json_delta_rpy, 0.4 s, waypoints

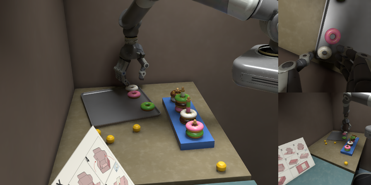R 689 33 75, 0 0 -100, 39 92 0, 70, tips 0 -47 175, 30 45 177, 0 46 178, -30 45 178. Camera -207 1144 629, 56 -72 -40, -80 -60 -3

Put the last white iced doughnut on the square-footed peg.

{"arm": {"position": {"x": 13.4, "y": -1.2, "z": -8.7}, "rotation": {"roll": 0.2, "pitch": -0.6, "yaw": 0.0}, "thumb": {"thumb_x": 0.0, "thumb_y": -0.4, "thumb_z": 0.0}, "index": {"index_x": 0.0, "index_y": 0.4, "index_z": 0.0}, "middle": {"middle_x": 0.0, "middle_y": 0.5, "middle_z": 0.0}, "ring": {"ring_x": 0.0, "ring_y": 0.4, "ring_z": 0.0}}}
